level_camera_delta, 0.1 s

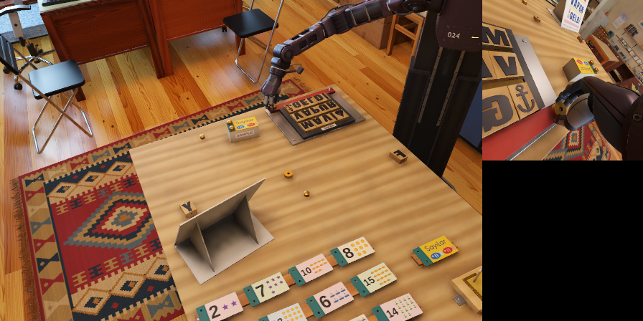R 57 972 1302, 0 100 0, -59 0 -81, 18, tips 9 24 104, 20 54 105, 4 54 104, -8 36 47, -18 35 43. Base. Camera 1005, -5 70 72, 100 7 0

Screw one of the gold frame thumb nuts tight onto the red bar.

R500499499500516500484t509537481i496480492m500484492r500500500l500500500 B500500500
